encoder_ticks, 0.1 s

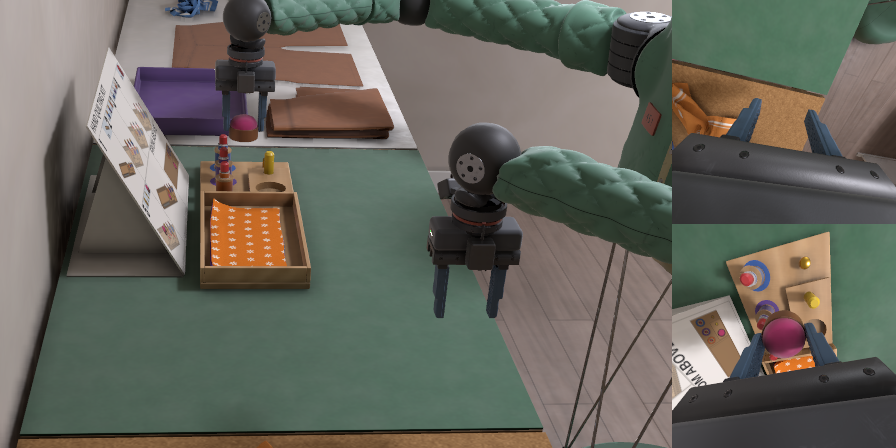R joints 88 56 -84 96 89 -94 -44, 820 -380 135, 1 0 -100, -99 11 0, 54. L joints 99 73 -92 118 -85 95 -52, 649 429 181, 0 0 -100, -99 11 0, 59. Torso joints 568. Camera 1134 1622 891, -22 -88 -43, -97 22 6
3048,2686,1097,3139,3061,979,1548,54,3176,2883,1006,3385,1085,3125,1455,59,568

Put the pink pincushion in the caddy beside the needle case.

3049,2687,1096,3180,3067,979,1588,47,3183,2883,999,3385,1087,3123,1455,59,568
